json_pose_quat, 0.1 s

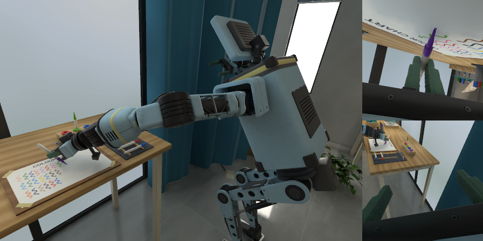R 434 -93 300, 46 86 -24, 86 -36 36, 110. L 521 821 43, 69 54 -48, -63 78 -1, 9. Base. Camera -231 972 472, 60 -70 -40, -74 -67 6
{"right": {"position": [0.434, -0.093, 0.300], "rotation": [0.210, -0.586, -0.527, -0.579], "gripper": 0.110}, "left": {"position": [0.521, 0.821, 0.043], "rotation": [0.481, -0.288, 0.812, 0.164], "gripper": 0.009}, "base": [0.000, 0.000, 0.000]}

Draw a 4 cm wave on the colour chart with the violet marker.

{"right": {"position": [0.435, -0.093, 0.300]}, "left": {"position": [0.525, 0.822, 0.040], "rotation": [0.484, -0.286, 0.810, 0.166], "gripper": 0.000}}
